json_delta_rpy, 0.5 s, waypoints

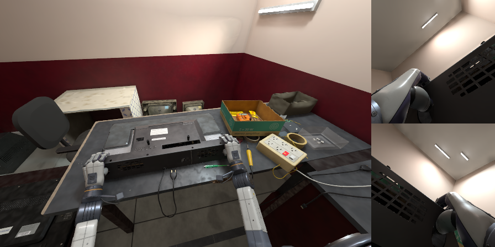R 562 -306 77, 96 -1 -29, 29 0 96, 0, tips 18 50 116, 22 63 125, 4 62 126, -12 55 121, -27 58 109. L 564 285 81, 95 0 -31, -31 0 -95, 0, tips 16 -42 120, 20 -57 125, 4 -56 125, -12 -58 121, -28 -52 109. Base. Camera 134 -17 582, 76 -15 -63, -19 -98 0

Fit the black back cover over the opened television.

{"right": {"position": {"x": 1.3, "y": 1.9, "z": -3.8}, "rotation": {"roll": 0.1, "pitch": 1.8, "yaw": 0.3}, "grip": 0.52, "thumb": {"thumb_x": -2.3, "thumb_y": -33.9, "thumb_z": 7.5}, "index": {"index_x": -1.1, "index_y": 17.6, "index_z": -0.4}, "middle": {"middle_x": -0.4, "middle_y": 17.2, "middle_z": -0.6}, "ring": {"ring_x": -0.2, "ring_y": 27.2, "ring_z": -0.2}, "little": {"little_x": -0.5, "little_y": 21.6, "little_z": 0.1}}, "left": {"position": {"x": 1.0, "y": -1.7, "z": -3.8}, "rotation": {"roll": -0.3, "pitch": 0.9, "yaw": 0.2}, "grip": 0.52, "thumb": {"thumb_x": -0.6, "thumb_y": 27.5, "thumb_z": 3.6}, "index": {"index_x": 0.5, "index_y": -21.1, "index_z": -0.2}, "middle": {"middle_x": -0.4, "middle_y": -22.3, "middle_z": -0.4}, "ring": {"ring_x": -0.2, "ring_y": -17.7, "ring_z": -0.1}, "little": {"little_x": -0.1, "little_y": -26.8, "little_z": 0.1}}}
